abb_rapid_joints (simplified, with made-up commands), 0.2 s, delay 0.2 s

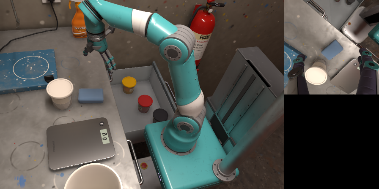R joints 40 16 78 -40 103 158, 332 -266 663, -8 -11 -99, -65 76 -3, 106, tips 0 -63 122, 10 62 123, -10 62 123. Torso joints 501. Camera 454 404 1288, -28 -59 -76, -95 29 13
MoveAbsJ [39.8,16.2,78.1,-39.8,103.1,157.8], v10, fine, tool0;
g_MoveTo 105.9;
Set_thumb [0.0,-63.5,122.3];
Set_index [9.7,62.4,123.3];
Set_middle [-9.7,62.4,123.3];
Set_torso [501.1];

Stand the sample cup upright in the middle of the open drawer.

MoveAbsJ [28.0,29.1,64.1,-43.2,104.6,150.6], v300, fine, tool0;
